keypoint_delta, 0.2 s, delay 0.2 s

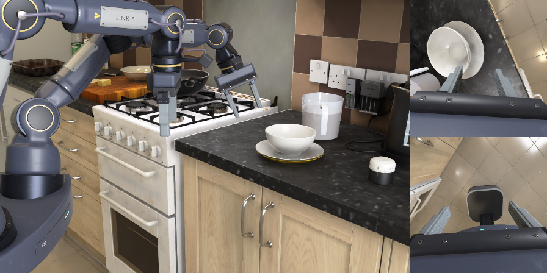R -84 295 1014, 0 100 0, -7 0 -100, 110. L 121 336 1299, 37 93 -5, -92 36 -13, 59. Camera 1398, 0 31 95, 100 0 0

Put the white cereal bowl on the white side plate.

done
